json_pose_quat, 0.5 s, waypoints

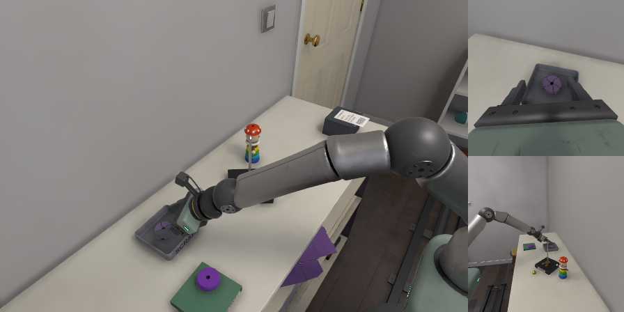R 706 395 79, 72 31 -62, 40 -92 0, 84. Camera 243 680 701, 49 -60 -63, -79 -62 -2
{"arm": {"position": [0.706, 0.395, 0.079], "rotation": [0.087, -0.880, -0.183, -0.430], "gripper": 0.084}}

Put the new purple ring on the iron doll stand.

{"arm": {"position": [0.516, 0.414, 0.078], "rotation": [0.153, -0.843, -0.314, -0.410]}}
